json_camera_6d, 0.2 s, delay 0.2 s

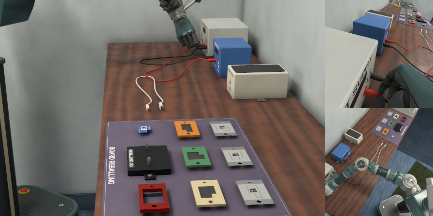R 146 -241 2073, 45 84 29, 1 32 -95, 0, tips 15 41 103, 19 55 108, 7 45 64, -10 42 57, -22 42 52. Base. Camera 536, 0 -94 -35
{"arm": {"position": [0.146, -0.241, 2.073], "rotation": [0.891, -0.434, -0.135, 0.013, 0.321, -0.947], "gripper": 0.000, "thumb": [0.015, 0.041, 0.103], "index": [0.019, 0.055, 0.108], "middle": [0.007, 0.045, 0.064], "ring": [-0.010, 0.042, 0.057], "little": [-0.022, 0.042, 0.052]}, "base": [0.000, 0.000, 0.000]}

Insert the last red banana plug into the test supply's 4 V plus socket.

{"arm": {"position": [0.146, -0.243, 2.073], "rotation": [0.894, -0.430, -0.127, 0.020, 0.320, -0.947], "gripper": 0.009, "thumb": [0.018, 0.030, 0.107], "index": [0.017, 0.065, 0.108], "middle": [0.006, 0.043, 0.073], "ring": [-0.010, 0.041, 0.065], "little": [-0.021, 0.039, 0.058]}, "base": [0.001, -0.001, 0.000]}
